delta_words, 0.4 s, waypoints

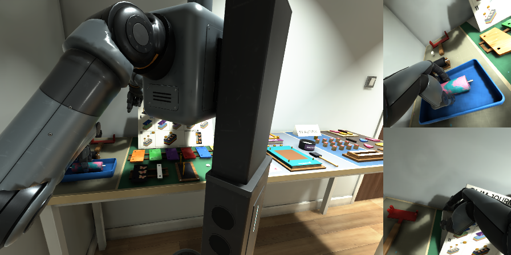R -313 187 903, -28 96 -5, 4 6 100, 10, tips 16 29 123, 25 65 124, 6 45 63, -14 43 56. L -396 361 606, 8 100 0, 43 -3 -90, 17, tips 16 -24 124, 26 -69 125, 6 -45 63, -14 -42 56. Base. Camera 389, 1 29 96, 100 -4 0

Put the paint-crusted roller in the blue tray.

R right 0 tipaway 0 close 10t502510497i499490497m500500501r500500500 L up 1 open 6t500506500i501495500m500500501r500500501 B500500500
